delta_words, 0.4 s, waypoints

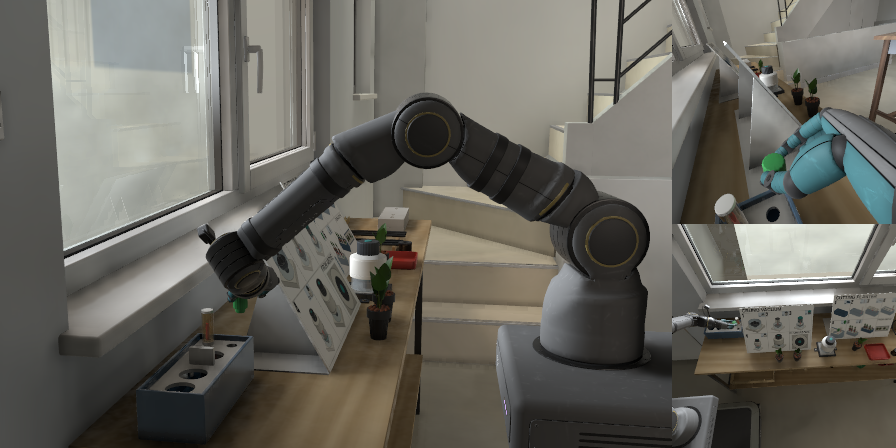R -154 334 1169, -50 61 62, 78 0 63, 11, tips 13 22 105, 13 53 105, 6 38 53. Base. Camera 487, 0 18 98, 100 0 0

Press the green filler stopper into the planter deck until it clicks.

R left 17 down 49 away 2 ccw 1 close 11t501511497i502490497m500500500 B500500500
